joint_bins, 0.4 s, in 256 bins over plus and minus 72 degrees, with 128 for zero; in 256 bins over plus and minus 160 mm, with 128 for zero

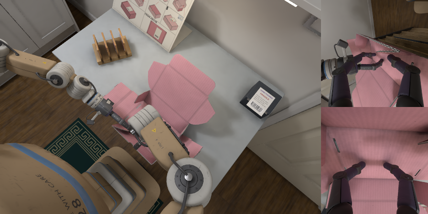R joints 81 -12 -111 70 -66 -14 83, 394 -5 859, 22 1 -98, 0 100 1, 43, tips 0 -30 146, 0 30 147. L joints 47 50 -86 107 -20 7 35, 327 80 911, 12 -86 -49, 9 50 -86, 62, tips 0 40 146, 0 -39 146. Torso joints 571. Base. Camera 256 -121 1670, 27 20 -94, 67 -74 4

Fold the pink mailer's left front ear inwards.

128 128 128 128 128 128 128 96 128 128 128 128 128 128 135 129 126 125 122 134 113 123 128 128 128 128 128 128 128 128 128 128
